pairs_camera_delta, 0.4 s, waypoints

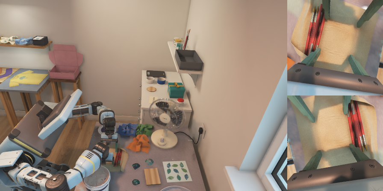R -255 451 1378, -3 62 78, 100 5 -1, 89. L -248 391 1476, -5 98 19, -100 -5 1, 90. Base. Camera 1129, 6 -85 -52

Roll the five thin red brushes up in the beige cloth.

R: position x=+0 y=+2 z=+1 rotation rx=-0.1 ry=+0.1 rz=-0.2 grip=+1 | L: position x=+0 y=+2 z=+1 rotation rx=+0.1 ry=+0.1 rz=-0.1 grip=+1 | base forward=+0 left=+0 turn_left=+0.0
